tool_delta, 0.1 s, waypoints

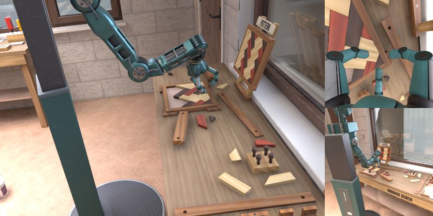R 148 606 1253, 35 94 3, 60 -20 -77, 52, tips 0 -34 139, 30 17 139, -29 17 138. Base. Camera 1479, -5 48 88, 100 10 0

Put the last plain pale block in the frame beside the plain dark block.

R496501510500498495501t500500500i500499500m500500500 B499500500
